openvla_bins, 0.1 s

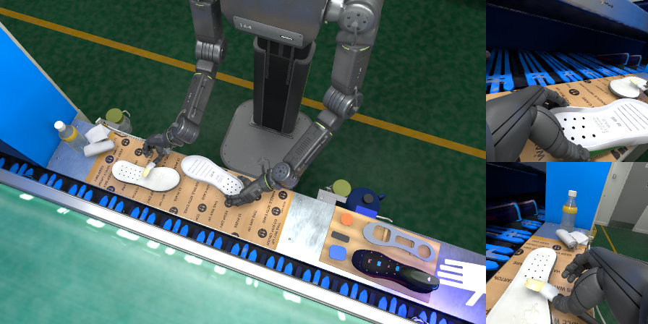R -318 -16 1291, -27 71 65, -85 -49 19, 30, tips 12 18 105, 17 60 106, 3 61 105, -10 61 102, -23 63 92. L -33 90 1280, -64 -13 75, 51 -80 30, 68, tips 14 1 104, 18 -78 106, 4 -81 105, -10 -81 102, -23 -78 91. Base. Camera 1252, -2 -36 -93

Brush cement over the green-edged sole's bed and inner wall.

128 130 133 128 128 128 94 128 128 128 128 128 128 128 128 128 128 128 128 128 128 128 128 128 128 128 128 128 168 128 131 128 128 126 128 128 127 128 128 128 128 128 128 128 128 128 128
